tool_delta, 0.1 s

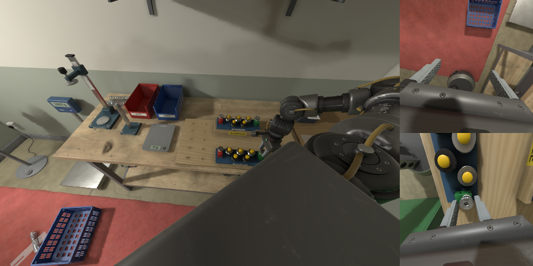R 333 616 375, 0 100 1, -4 -1 100, 37. L -865 485 -126, -1 100 1, 9 -1 100, 110. Base. Head -32 52. Camera 700, -1 78 63, 100 1 0

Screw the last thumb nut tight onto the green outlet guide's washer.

R501500500500500437500 L500500500
